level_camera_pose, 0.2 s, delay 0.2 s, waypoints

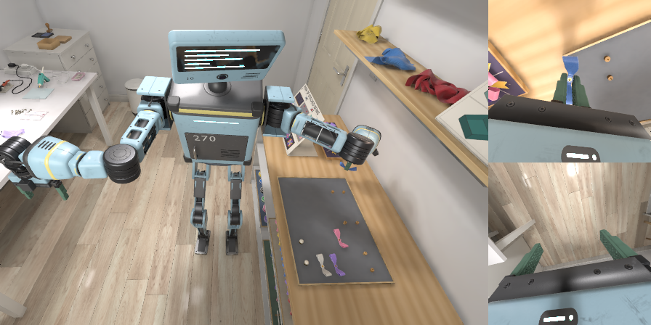R -642 742 548, 0 100 0, 100 0 1, 110. L 615 866 917, -1 100 0, -53 0 -85, 11. Base. Camera 969, 6 69 72, 100 -8 0
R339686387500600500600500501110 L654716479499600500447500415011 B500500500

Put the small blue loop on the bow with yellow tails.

L659716503500600500464500407000 B499500500
